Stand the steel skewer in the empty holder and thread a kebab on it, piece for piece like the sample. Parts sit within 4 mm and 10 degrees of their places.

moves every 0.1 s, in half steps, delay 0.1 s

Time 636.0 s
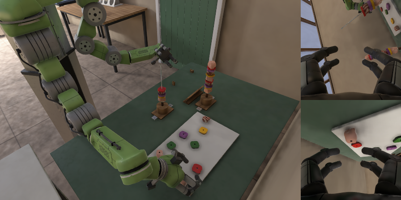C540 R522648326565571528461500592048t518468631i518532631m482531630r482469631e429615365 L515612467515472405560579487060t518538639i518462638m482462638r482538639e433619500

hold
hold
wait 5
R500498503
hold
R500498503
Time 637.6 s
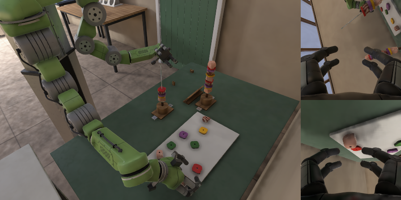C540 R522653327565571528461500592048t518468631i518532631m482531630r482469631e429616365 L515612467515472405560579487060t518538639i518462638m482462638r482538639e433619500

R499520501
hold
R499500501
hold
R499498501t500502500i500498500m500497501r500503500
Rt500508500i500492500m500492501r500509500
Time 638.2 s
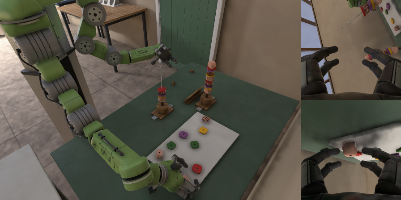C540 R522657327565571528461500592048t518468631i518532631m482531630r482469631e428617366 L515612467515472405560579487060t518538639i518462638m482462638r482538639e433619500

Rt500511500i500489500m500488500r500512500
Rt500512500i500487500m500487500r500512500
Rt500509499i500487499m500487499r500512499
Rt500501500i500496500m500494500r500505500
Rt500493499i500500499m500495500r500505500
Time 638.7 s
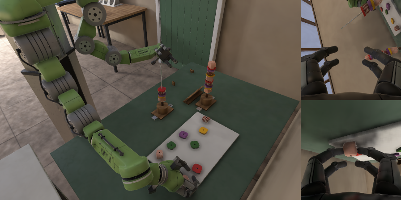C540 R522657327565571528461500592025t518480632i518521632m482514631r482485630e428617366 L515612467515472405560579487060t518538639i518462638m482462638r482538639e433619500

Rt500497498i500495497m500499499r500501499
Rt500501498i500492496m500496497r500504497
Rt500507498i500489496m500493496r500507496
R499496501r500506498
R497484503
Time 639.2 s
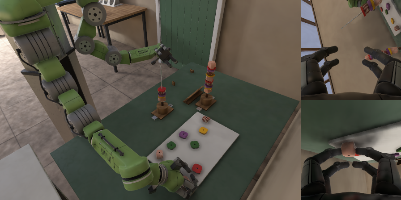C540 R522657327565571528461500592024t518477630i518517631m482508628r482491627e428617366 L515612467515472405560579487060t518538639i518462638m482462638r482538639e433619500

R498468507m500498500
R498444518500504500500
R494426532500510500500
R491418549500514500500
R489416562500516500500
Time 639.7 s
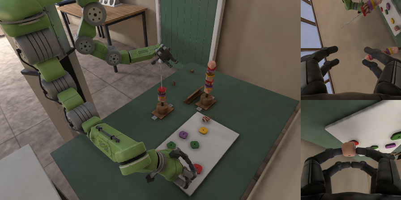C540 R521645331566571524466500594024t518478631i518517631m482507628r482492628e427617369 L515612466515472405560579487060t518538639i518462638m482462638r482538639e433619500

R488418573500518500500
R488424576501520501500
R488428579501522501500
R486428580501522501500
R486430583501522499500
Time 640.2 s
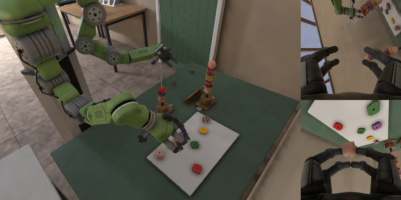C540 R518625350569571511484500599024t518478631i518517631m482507628r482492628e421617382 L515612467515472405560579487060t518538639i518462638m482462638r482538639e433619500

R486432583501522499500
R486434583500522500500
R486434586501524501500
R488436587501524501500
R486438586501524501500
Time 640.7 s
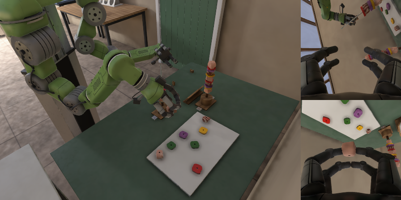C540 R514606373570571495507500600024t518478631i518517631m482507628r482492628e416614394 L515612467515472405560579486060t518538639i518462638m482462638r482538639e433619500

R486440589500522500500
R485442590500522500500
R486446591500524500500
R486448591500524500500e532474541 Le500498500
R487452593501524501500
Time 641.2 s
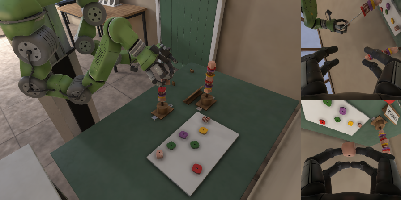C540 R510592396568571479529501596024t518478631i518517631m482507628r482492628e420607404 L515612467515472405560579487060t518538639i518462638m482462638r482538639e433619500

R489454592503524500500
R488464584501522499500
R488478573500518500500
R491492552500512500500
R494502532500508500500
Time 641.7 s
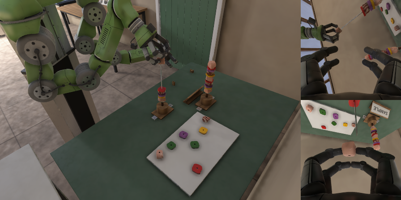C540 R508584415563571468545500589024t518478631i518517631m482507628r482492628e424600413 L515612467515472405560579486060t518538639i518462638m482462638r482538639e433619500

R497506514
hold
hold
hold
hold
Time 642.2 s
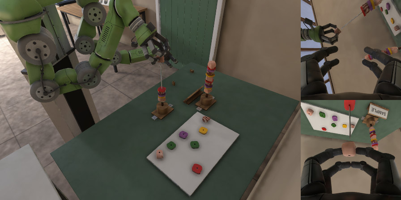C540 R508585418562571467547500588024t518478631i518517631m482507628r482492628e424599416 L515612467515472405560579487060t518538639i518462638m482462638r482538639e433619500

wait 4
R497500497
hold
hold
hold
R499508499
R500518500
R500524500
R497524500
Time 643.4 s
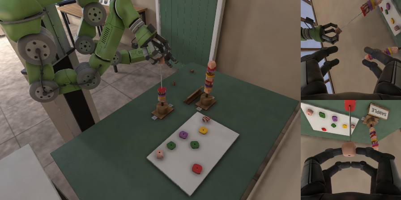C540 R508587418562571467547500588024t518478631i518517631m482507628r482492628e423600415 L515612467515472405560579487060t518538639i518462638m482462638r482538639e433619500

R497526500
R497532500
R497552500
R497574500
R497588497
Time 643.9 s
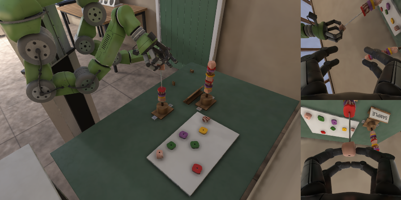C540 R508596418562571467547500588024t518478631i518517631m482507628r482492628e420605414 L515612467515472405560579487060t518538639i518462638m482462638r482538639e433619500

R497590497
R499580499
R497566500
R497544500
R497528500
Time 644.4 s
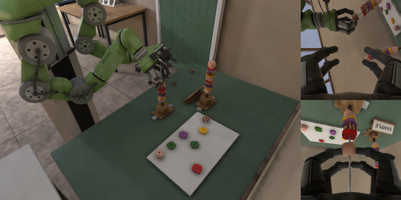C540 R508619418562571467547500588024t518478631i518517631m482507628r482492628e411616409 L515612467515472405560579487060t518538639i518462638m482462638r482538639e433619500

R497512500
hold
hold
hold
hold
Rt500503499i500496499
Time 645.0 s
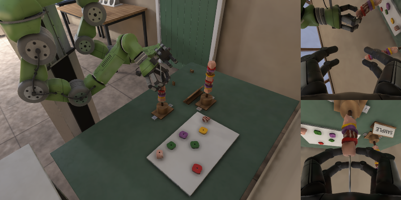C540 R508621418562571467547500588024t518478631i518517631m482507628r482492628e410617409 L515612467515472405560579487060t518538639i518462638m482462638r482538639e433619500

Rt500501500i500499500
Rt500499500i500501500m500501500r500499500
Rt500498499i500501499m500502500r500498500
Rt500497499i500502499m500503500r500497500
Rt500497499i500503499m500504500r500496500
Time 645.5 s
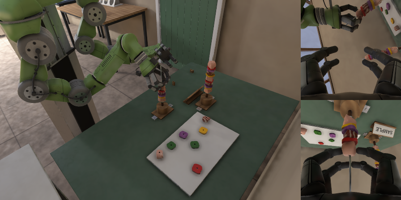C540 R508621418562571467547500588027t518476631i518519631m482508628r482491628e410617409 L515612467515472405560579487060t518538639i518462638m482462638r482538639e433619500

Rt500493501i500508500m500514502r500486502
Rt500491502i500512500m500520502r500481502
Rt500494501m500519502r500483502
Rt500498500r500489501
Rt500501500i500502500
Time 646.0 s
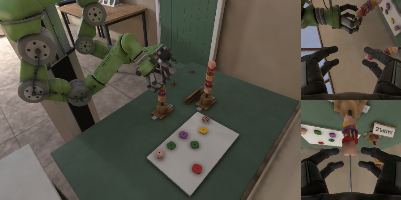C540 R508621418562571467547500588048t518467632i518531631m482528630r482472630e410617409 L515612467515472405560579487060t518538639i518462638m482462638r482538639e433619500

hold
R487496501501498501500t500501499
R466492504503494503500
R439486493504484504500
R416480471505472509500
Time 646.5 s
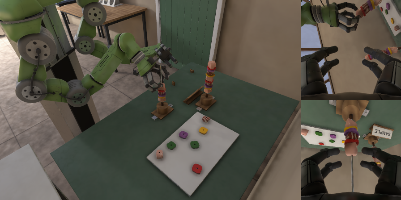C540 R504620418562572470544500590048t518468631i518532631m482531630r482469630e408617408 L515612467515472405560579486060t518538639i518462638m482462638r482538639e433619500

R431484439504460513500
R475496407502446511500
R530512399501440507500
R573524414500440500500
R602534434499444496500
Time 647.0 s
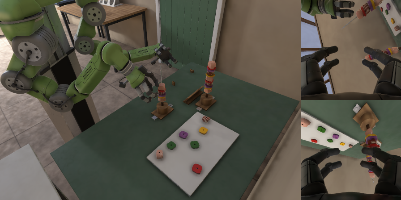C540 R501621399563577503496499600048t518468630i518532631m482531630r482469630e399618401 L514611467515472405560579487060t518538639i518462638m482462638r482538639e433619500

R613542449500446494500
R615544460502448493500
R616548467502450493500
R615552471502452493500
R612556474503454492500
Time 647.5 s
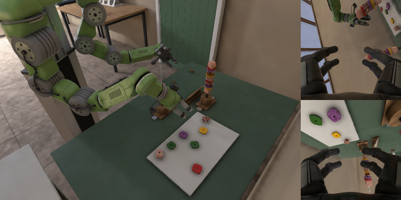C540 R528632390559575531455499589048t518468630i518532631m482531630r482469630e421617393 L515612467515472405560579487060t518538639i518462638m482462638r482538639e433619500

R600558479503460492500
R583558484502468493500
R557550491500476494500
R533540497500486497500
R514526501499494499500
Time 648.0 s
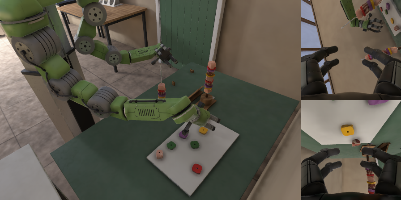C540 R549646385550571550430499571048t518468630i518532631m482531630r482469630e445610382 L515612467515472405560579487060t518538639i518462638m482462638r482538639e433619500

R503512503
hold
hold
hold
hold
hold
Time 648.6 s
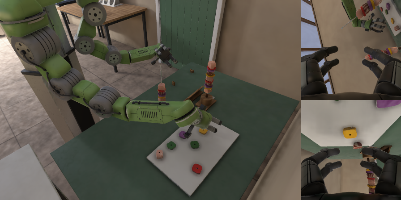C540 R550648386549571550429500570048t518468630i518532631m482531630r482469630e447610381 L515612467515472405560579487060t518538639i518462638m482462638r482538639e433619500

hold
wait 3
R500514500
R500528500
R497538500
R497534500
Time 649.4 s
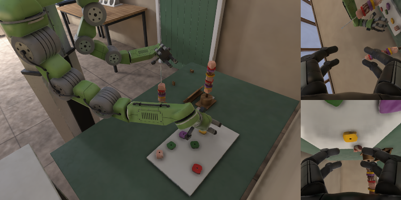C540 R551653386549571550429500570048t518468630i518532631m482531630r482469630e447611381 L515612467515472405560579487060t518538639i518462638m482462638r482538639e433619500

R497532500
R499524501
R497516500
hold
hold
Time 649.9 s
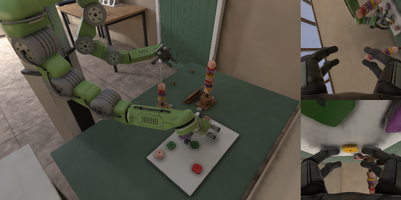C540 R550659385549571551429500570048t518468630i518532631m482531630r482469630e447612381 L515612467515472405560579487060t518538639i518462638m482462638r482538639e433619500

hold
Rt500505500i500495499m500495500r500505500
R499498501t500511500i500489499m500489500r500511500
Rt500512500i500488499m500488500r500512500
Rt500511500i500488500m500489500r500512500
Rt500497500i500500501m500492500r500508500
Rt500497498i500496498m500500499r500501499
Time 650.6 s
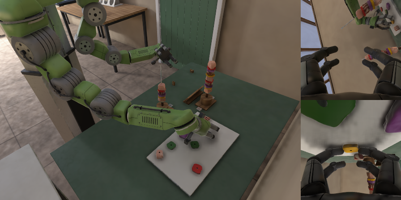C540 R550658386549571550429500570029t518478632i518524632m482518630r482482630e447612381 L515612467515472405560579487060t518538639i518462638m482462638r482538639e433619500

Rt500500496i500492495m500498497r500501497
Rt500504497i500491495m500497496r500503496
Rt500505498i500494497
Rt500509498i500491498m500494499r500507499
R497492500m500495500
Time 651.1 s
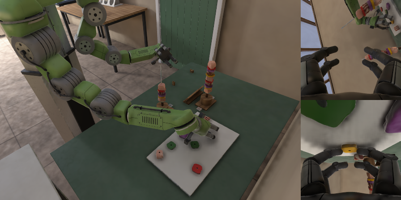C540 R550659386549571550429500570029t518475630i518520629m482515627r482486627e447612381 L515612467515472405560579487060t518538639i518462638m482462638r482538639e433619500

R499480501t500509498i500490497
R497466503i500488496m500497500
R494456505500502500500
R493452507500504500500
R492448510500504500500
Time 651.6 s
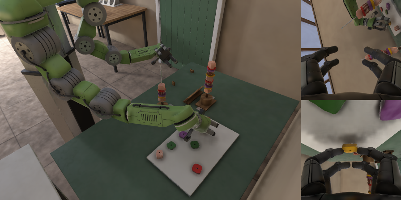C540 R550652386550571550430500571028t518477631i518521631m482509627r482491627e446611382 L515612467515472405560579487060t518538639i518462638m482462638r482538639e433619500

R490448512500506500500
R488450514501506501500
R487450515501506501500
R487448515499506501500
R485452516499508501500
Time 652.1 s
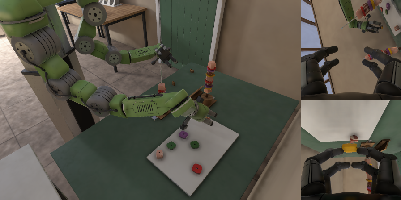C540 R548640389552571547433500575028t518477632i518521631m482509627r482491627e443611384 L515612467515472405560579487060t518538639i518462638m482462638r482538639e433619500

R485452516500508500500
R484452518500508500500
R484450518500508500500
R484452518501510501500
R482452519501510501500
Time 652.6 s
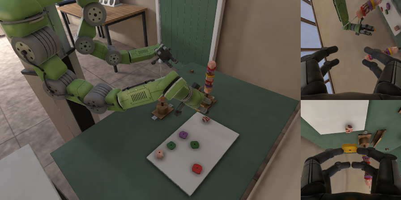C540 R544626393556572542440500580028t518477632i518521631m482509627r482491627e439609388 L515612467515472405560579487060t518538639i518462638m482462638r482538639e433619500

R482454519499508501500
R481454520499508501500
R481454520500508500500
R479454519500510500500
R478456520500510500500
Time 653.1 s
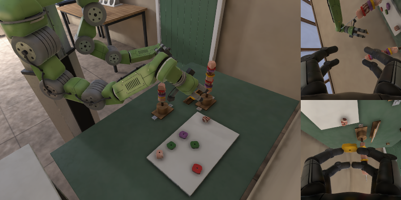C540 R539614398559572536447500585028t518477632i518521631m482509627r482491627e437607392 L515612467515472405560579486060t518538639i518462638m482462638r482538639e433619500

R476456522501508501500
R476456522501508501500
R475458520500510500500
R474458521500510500500
R471460521500508500500e494492514
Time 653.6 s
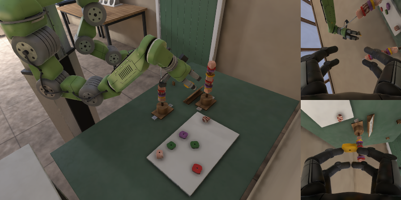C540 R534604403562572531455500589028t518477632i518521631m482509627r482491627e434605394 L515612467515472405560579487060t518538639i518462638m482462638r482538639e433619500

R471460521500508500500e494492514
R469464523500508500500e492492512
R468464524500508500500
R465466524500508500500
R463468525500508500500
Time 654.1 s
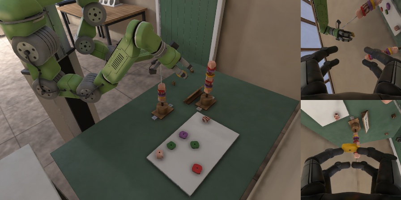C540 R527595409564572526462500593028t518477632i518521631m482509627r482491627e431603398 L515612467515472405560579487060t518538639i518462638m482462638r482538639e433619500

R463470525500510500500
R463470525500508500500e491500514 Le500498500
R461474525500508500500e497504514 Le500496500
R461478525501508501500e497506514 Le500496500
R461482525503508500500e491504514 Le500496500
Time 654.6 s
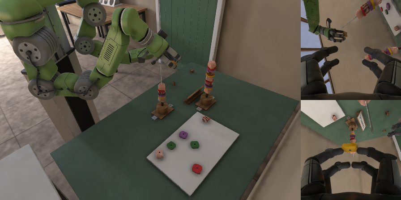C540 R517587415567571521470500595028t518477632i518521631m482509627r482491627e428603401 L515612467515472405560579486060t518538639i518462638m482462638r482538639e433618500

R464486522501506499500
R468494518500504500500
R475502514500504500500
R483508511
R490508507
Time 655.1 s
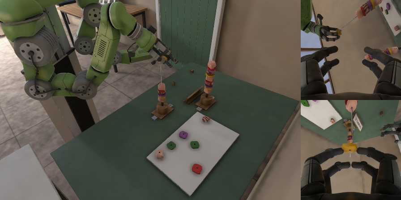C540 R509585420568571518476500597028t518477632i518521631m482509627r482491627e423604404 L515612467515472405560579486060t518538639i518462638m482462638r482538639e433618500

hold
hold
hold
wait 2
Rt500508495i499489496
hold
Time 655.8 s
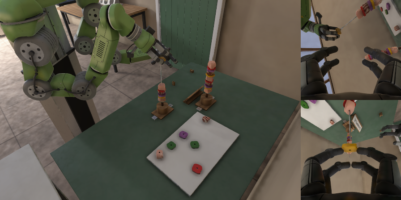C540 R508586421568571518476499597028t518477632i518521631m482509627r482491627e422605405 L515612467515472405560579487060t518538639i518462638m482462638r482538639e433618500

hold
R494510500 Le503488500
R494520500
R494526500
R497526500
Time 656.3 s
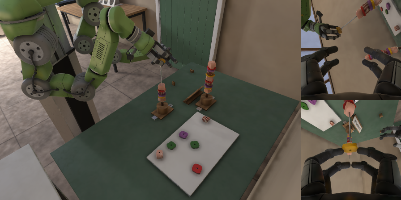C540 R508589421568571518476499597028t518478631i518521631m482509627r482491627e421606404 L515612467515472405560579486060t518538639i518462638m482462638r482538639e434616500

R497528500
R497532500
R497546500
R497558500
R497566500
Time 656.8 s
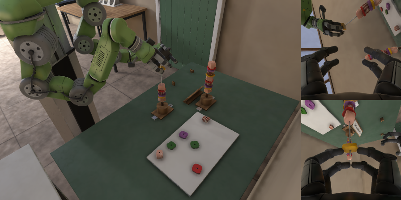C540 R507600421568571518476499597028t518478631i518521631m482509627r482491627e416615404 L515612467515472405560579487060t518538639i518462638m482462638r482538639e434616500

R499566499
R499558499
R497546500
R497534500
R497524500
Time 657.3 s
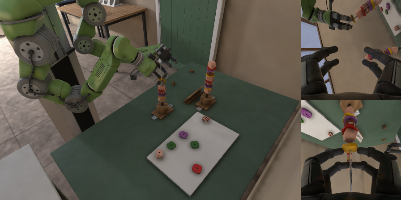C540 R507614421568571518476499597028t518478631i518521632m482509627r482491627e409622403 L515612467515472405560579487060t518538639i518462638m482462638r482538639e434616500

R497512497
R497504500
Ri499488495
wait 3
Rt500504498i499494497
Rt500501500i500499500
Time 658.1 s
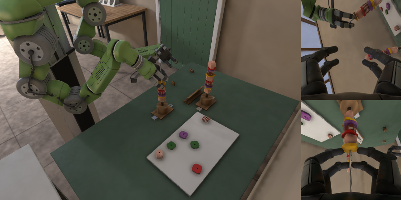C540 R507616421568571518476499597028t518478631i518521632m482509627r482491627e407623403 L515612467515472405560579487060t518538639i518462638m482462638r482538639e434616500

Rt500499500i500501500m500501500r500499500
Rt500498500i500502500m500502500r500498500
Rt500497500i500503500m500503500r500497500
Rt500497500i500503500m500504500r500496500
Rt500494500i500508499m500514502r500487502
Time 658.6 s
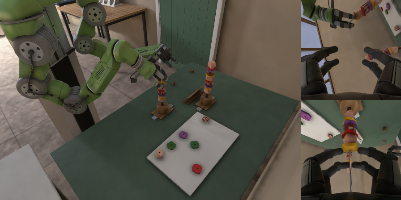C540 R507616421568571518476499597032t518475631i518523632m482510627r482490627e408623403 L515612467515472405560579487060t518538639i518462638m482462638r482538639e434616500

Rt500492500i500511502m500519503r500482503
Rt500494501i500507500r500484503
Rt500498501i500502499m500510502r500489502
R487496495499500501500m500505501
R468490491498500504500t501501499
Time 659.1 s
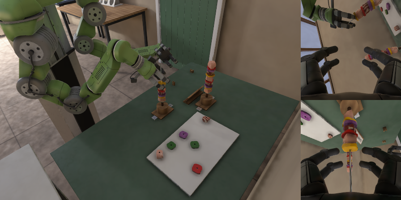C540 R507616421568571517476500597049t518467632i518532631m482530630r482470630e407623403 L515612467515472405560579487060t518538639i518462638m482462638r482538639e434616500

R452484471498498507500
R443480441497494511500
R466488415497490514500
R514506400497486511500
R562526408497482506500
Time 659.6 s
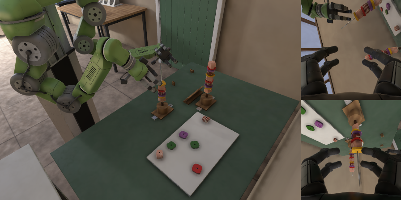C540 R497613410562576518472500596047t519468631i518531631m482531630r482469630e403619401 L514612467515472405560579486060t518538639i518462638m482462638r482538639e434616500

R594540434500482500500
R608550461500484497500
R613554484500486494500
R613556497500488492500
R614556507502488490500
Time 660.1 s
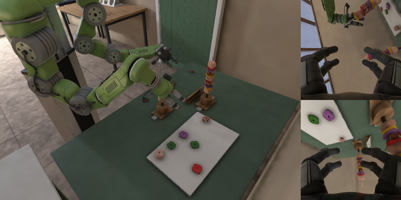C540 R521624396557577528457499590047t519468631i518531631m482531630r482469630e422618394 L515612467515472405560579487060t518538639i518462638m482462638r482538639e434616500

R611558512503488492500
R610562516503490492500
R596562516502492490500
R577558513500492492500
R553550511502494493500
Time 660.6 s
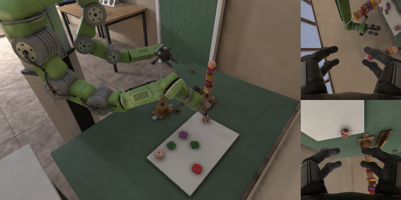C540 R549639399558573537447499585047t519468631i518531631m482531630r482469630e441616391 L515612467515472405560579487060t518538639i518462638m482462638r482538639e433616500

R531540507
R513526505
R503510503
R500502503
hold
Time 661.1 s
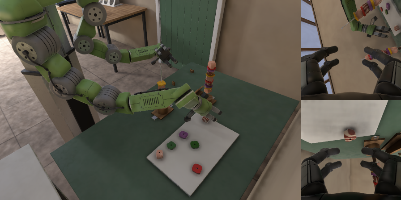C540 R558648401558571539445499583047t519468631i518531631m482531630r482469630e446615391 L515612467515472405560579487060t518538639i518462638m482462638r482538639e433616500

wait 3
R497498500
hold
hold
R499512499
R499526499
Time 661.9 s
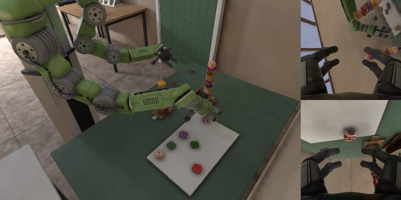C540 R558648401559571539445500583047t519468631i518531631m482531630r482469630e446616391 L515612467515472405560579487060t518538639i518462638m482462638r482538639e434616500

R500534500
R499532501
R497528500
R497524500
R497512500
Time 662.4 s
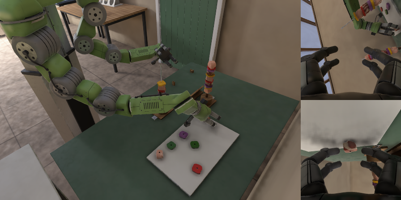C540 R558657401559571539445500583047t519468631i518531631m482531630r482469630e445617391 L515612467515472405560579487060t518538639i518462638m482462638r482538639e434616500

hold
hold
hold
R499498499500498500500
R499498501
hold
